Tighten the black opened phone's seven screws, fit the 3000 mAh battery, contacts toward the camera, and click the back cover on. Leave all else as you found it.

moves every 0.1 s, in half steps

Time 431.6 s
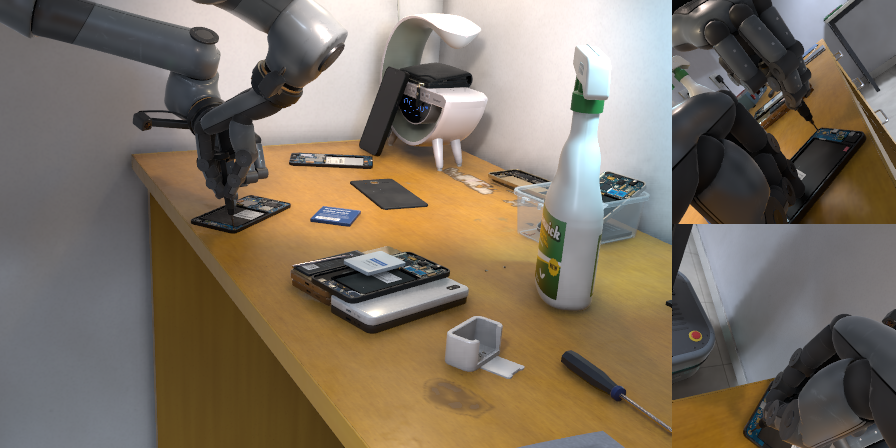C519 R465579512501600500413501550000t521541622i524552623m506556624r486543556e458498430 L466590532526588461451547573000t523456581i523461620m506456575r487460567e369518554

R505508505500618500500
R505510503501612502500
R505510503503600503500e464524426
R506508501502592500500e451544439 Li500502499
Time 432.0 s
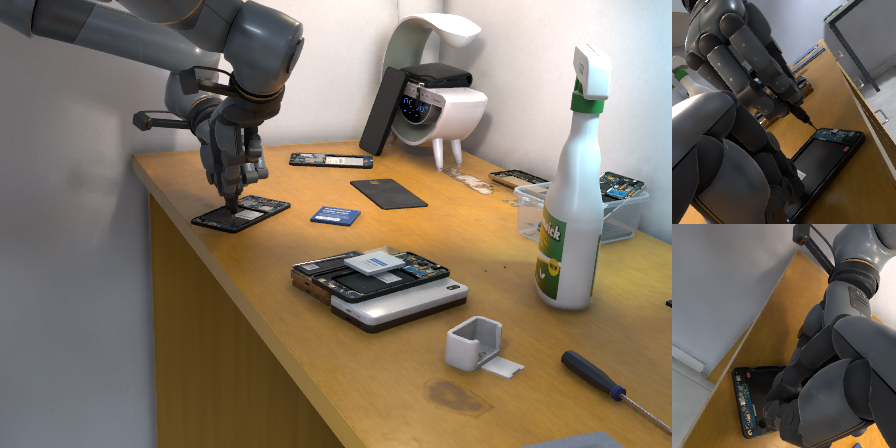C519 R466579513500600499473501596000t521541622i524552623m506556624r486543556e454500412 L466590532526588461451547573000t524456581i523460620m506456575r487460567e369518554

R506508501502592500500e437562452
R506508501502594500500e421578469 Li500503499
R506508501502598500500e404594489 L498514500
R509508498500608500500
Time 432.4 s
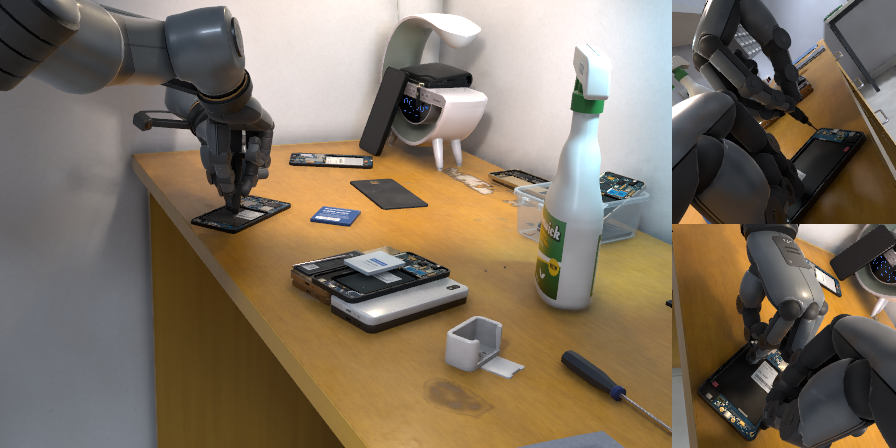C519 R467579513500600500541500591000t521541622i524552623m506556624r486543556e438515406 L466590532526588461451547573000t523456581i523461620m506456575r487460567e369518554

R509508496500616500500
R510508494500618500500
R508508494498618500500e415558582
R506508493498618500500e434540597 L500512500
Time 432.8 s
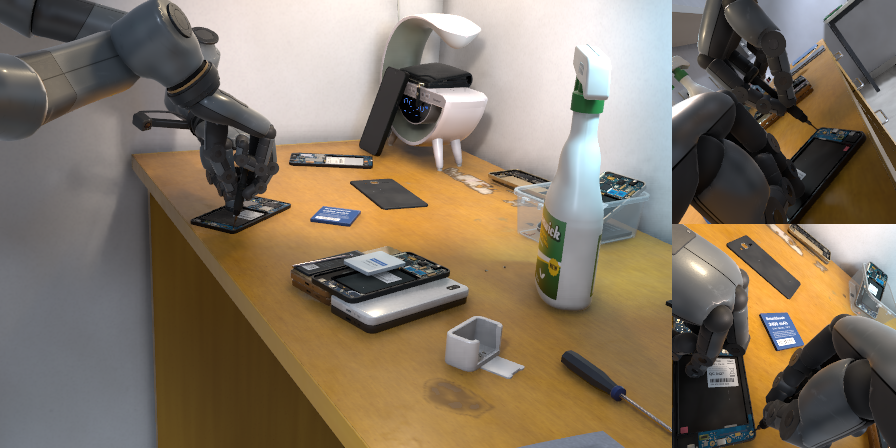C519 R469578512499600500596500529000t521541622i524552623m506556624r486543556e417531418 L466590532526588461451547573000t523456581i523460620m506456575r487460567e369518554

R503508495498598500500e455524586
R500508498498552500500e478512548 L500514500
R500508500498516500500 Li500502499
R500508498
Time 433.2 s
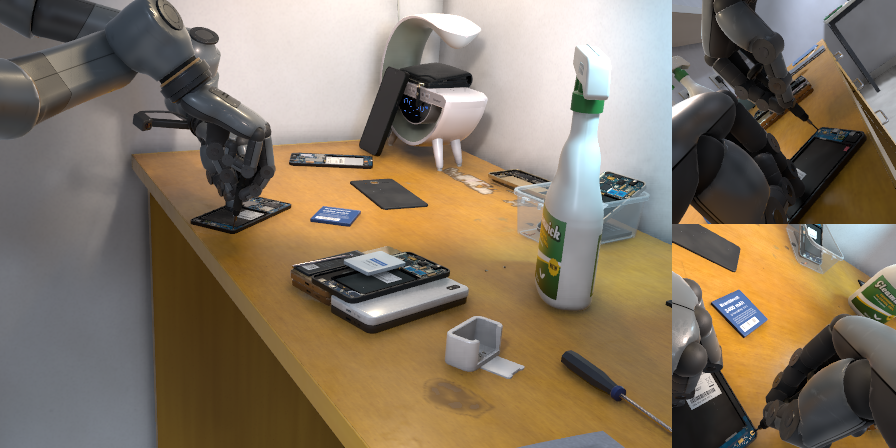C519 R469578512500600500600500495000t521541622i524552623m506556624r486543556e411535429 L466590532526588461451547573000t523456581i523460620m506456575r487460567e369518554

L498512500
hold
hold
hold
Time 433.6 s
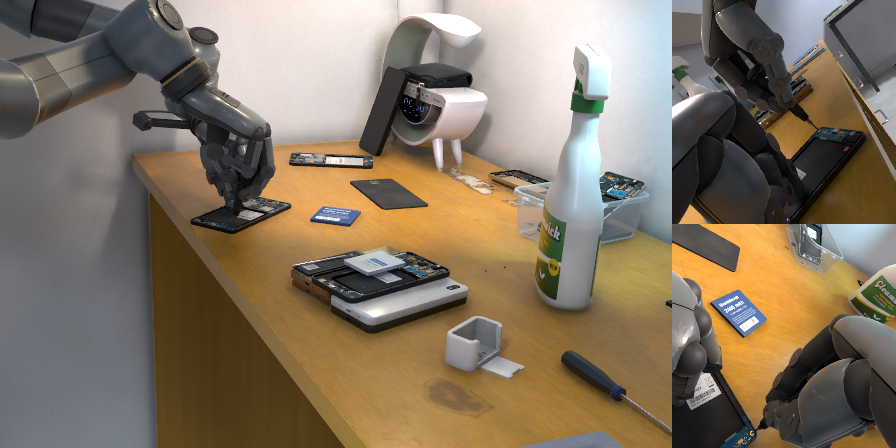C519 R469578512500600500600500495000t521541622i524552623m506556624r486543556e411535429 L466590532526588461451547573000t523456581i523460620m506456575r487460567e369518555

Li500502499
R500502500 L500514500
R502492500t498520491
R502486500500490500500 Li500501499
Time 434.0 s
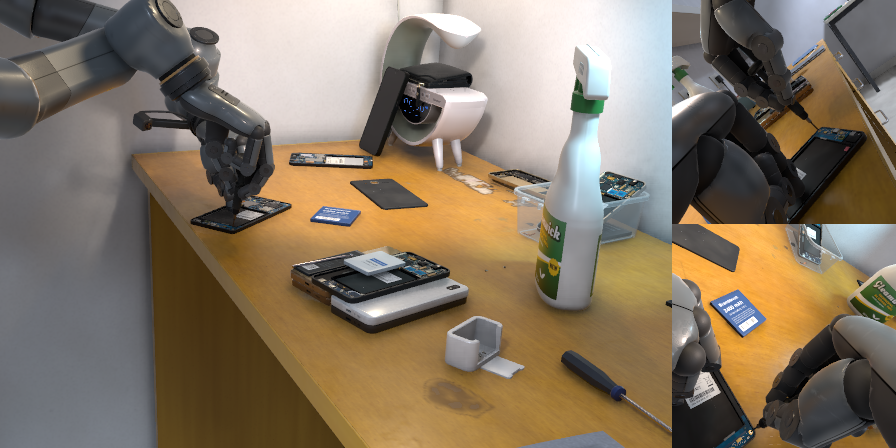C519 R469577512500600500600500496000t521541622i524552623m506556624r486543556e411535429 L466590532526588461451547573000t523456581i523460620m506456575r487460567e369518554

R503490503500466500500t497515494i499493497m500487493
R501498504500438500500t497513495i500494498m500488494 L498512500
R501500504500408500500t498515494i499493497m500487493e548472419
R499498506500390500500t498518492m500485492 Li500503499
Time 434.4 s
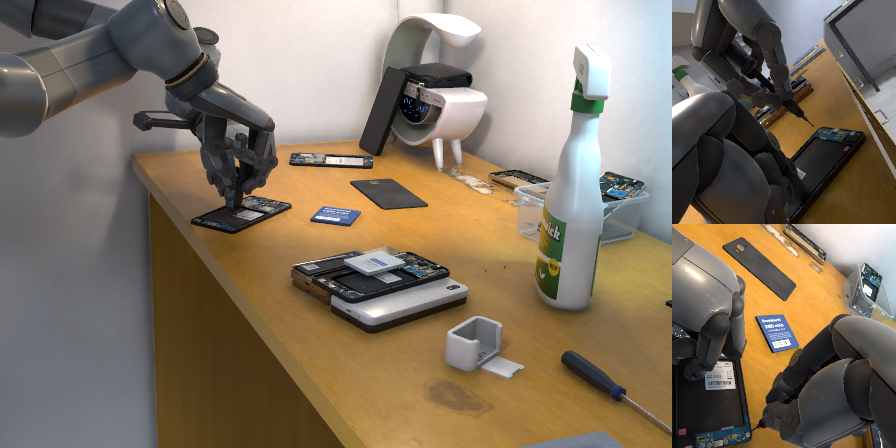C519 R469576512500600499588500547000t521540622i524552623m506556624r486543556e417532418 L466590532526588461451547573000t524456581i523460620m506456575r487460567e369518554

R497496505500382500500t499521490i499492496m500484491
R495498505500384500500t499522490i499490495 Li500503498
R495498503502388500500t499521490
R495498503501392502500i499490496
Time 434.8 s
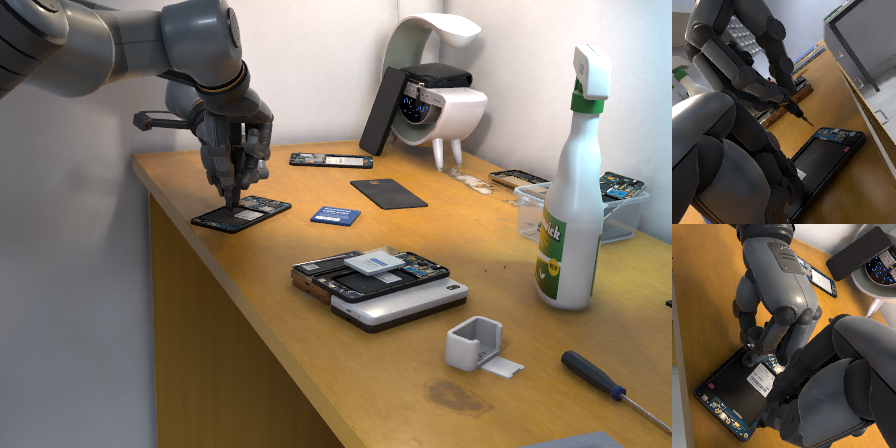C519 R467576513501600499524500597000t521541622i524552623m506556624r486543556e436517405 L466590532526588461451547573000t524456581i523460620m506456575r487460567e369518554

R498498500500398502500 L498514501i500503499
R500498498500402502500 Li500504499
R500500498500400502500 Li500504498
R500498498500398502500
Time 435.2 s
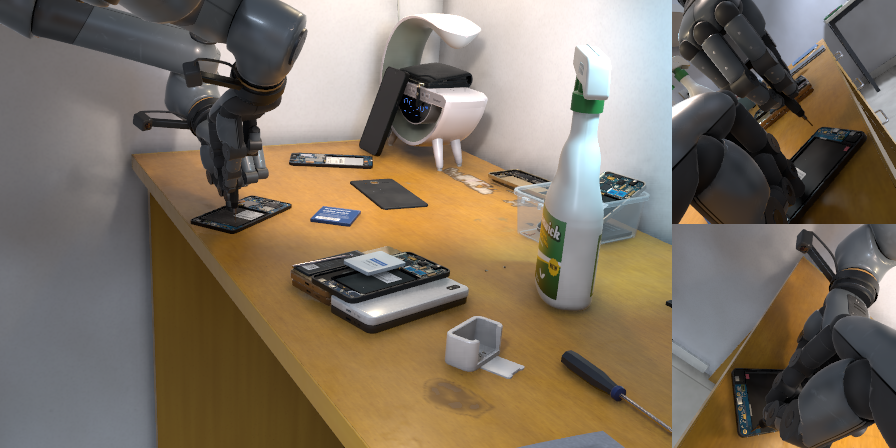C519 R466576512501600499452501588000t521541622i524552624m506556624r486543556e453500412 L466590532526588461451547573000t523456581i523460620m506456575r487460567e369518554

R499498498500394502500
R499500498500386502500 L498512500i500504498
R500500498500382502500
R502500499498380501500
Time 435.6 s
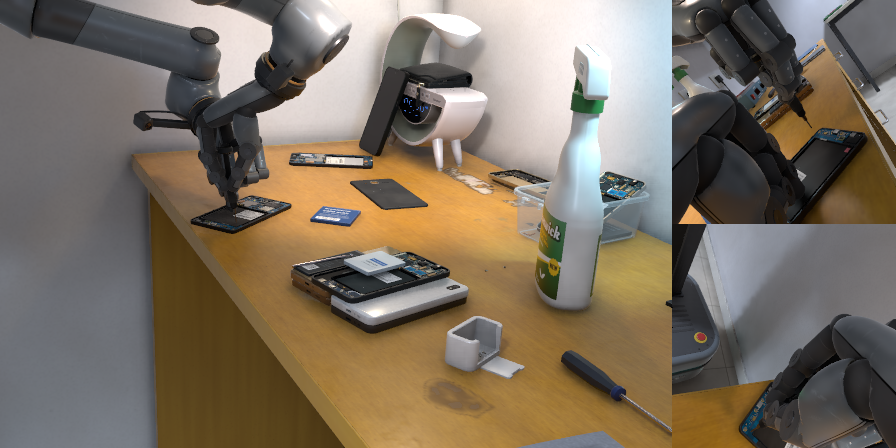C519 R466576511501600501406500535000t521541622i524552624m506556624r486543556e457499431 L466590532526588461451547573000t523456581i523462619m506456575r487460567e369518554

R503500497498380500500
R505500497498380500500
R507500498496382499500e489480588
R509500498497382497500
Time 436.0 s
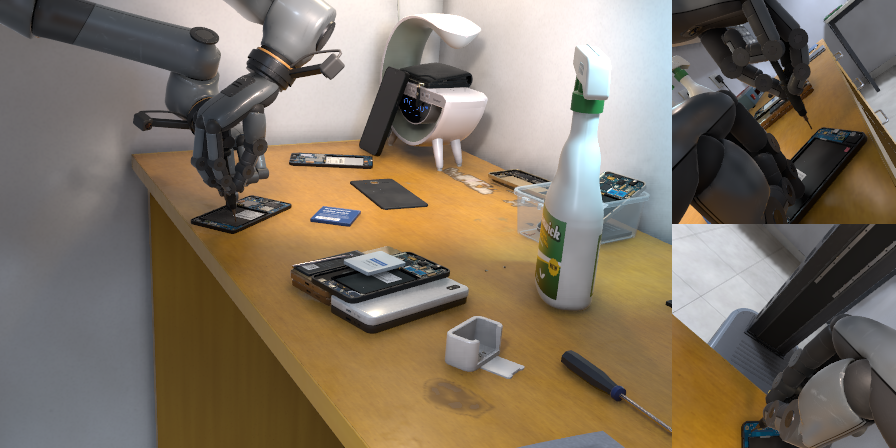C519 R467576510500600501413500450000t521541622i524552624m506556624r486543556e456496451 L466590532526588461451547573000t523456581i523461620m506456575r487460567e369518554

R509500498499380498500
R508502502499380498500e502472533 Li500503498
R508502502496408499500e507464524
R504500501496454499500
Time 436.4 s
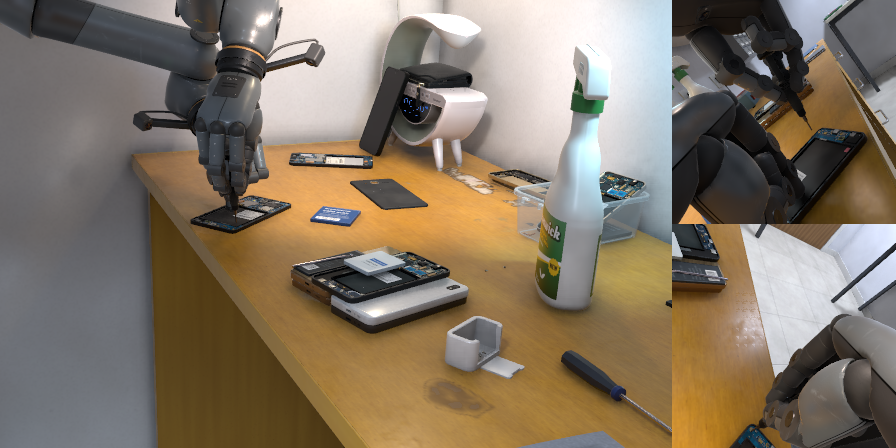C519 R468577510499600500479500402000t521541622i524552624m506556624r486543556e456491458 L466590532526588461451547573000t523456581i523461619m506456575r487460567e369518554

hold
Rt498518492i499492496m500485492
Rt497513495i500494498m500488494
hold
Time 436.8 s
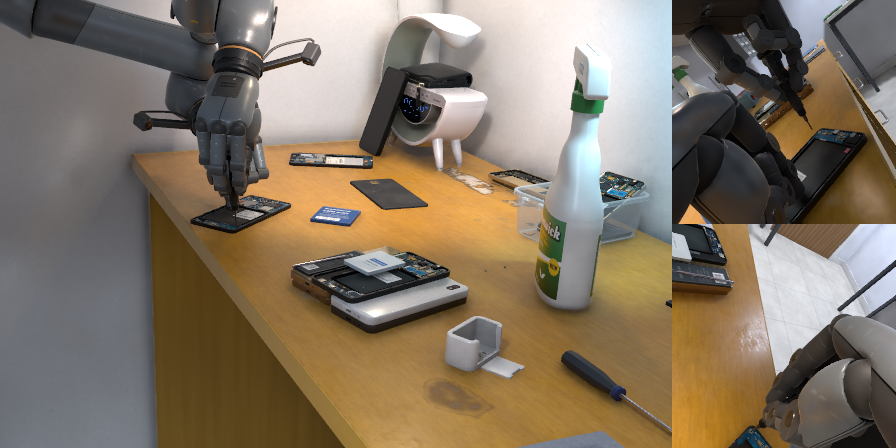C519 R468576510500600500481500402000t521540622i524552624m506556624r486543556e457490459 L466590532526588461451547573000t523456581i523462619m506456575r487460567e369518554

hold
Rt497515494i500495498m500487493 Li500503499
R502502500
hold
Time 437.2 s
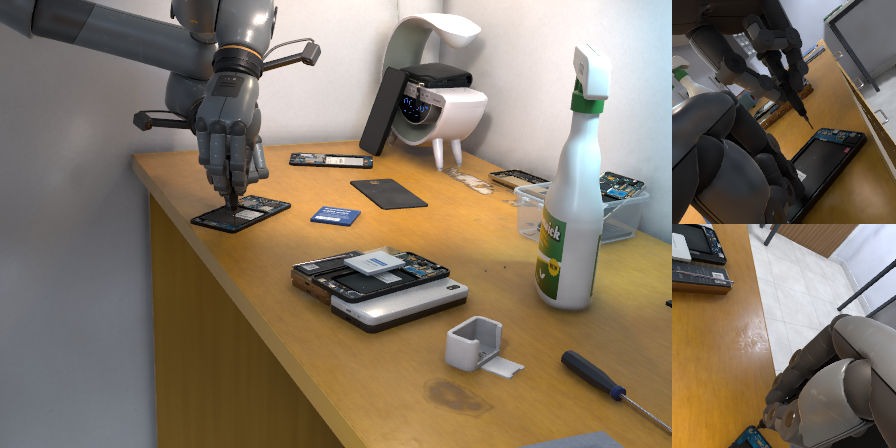C519 R468576510500600500481500402000t520540622i524552624m506556624r486543556e457490459 L466590532526588461451547573000t523456581i523462619m506456575r487460567e369518554

hold
hold
Li500503498
Li500502499
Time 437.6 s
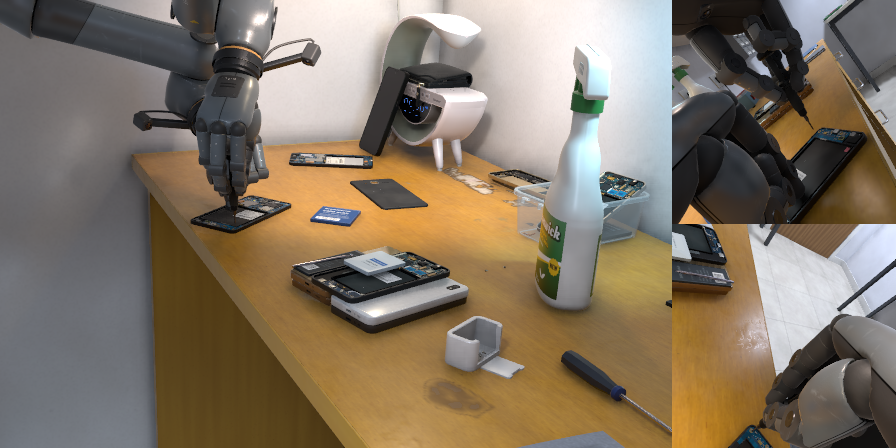C519 R468577510500600500481500402000t520540622i524552624m506556624r486543556e456490459 L466590532526588461451547573000t523456581i523461620m506456575r487460567e369518554

hold
hold
hold
Li500502499
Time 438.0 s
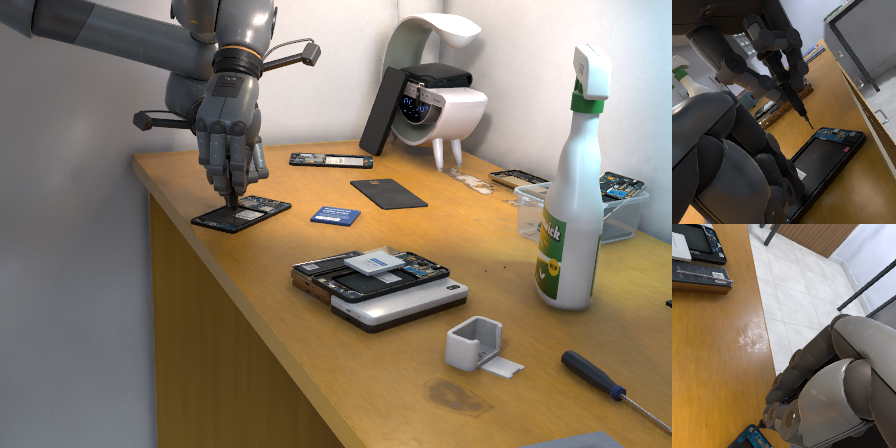C519 R468577510500600500481500402000t520540622i524552624m506556624r486543556e456490459 L466590532526588461451547573000t523456581i523461620m506456575r487460567e369518554

hold
Li500502499
hold
R502502500
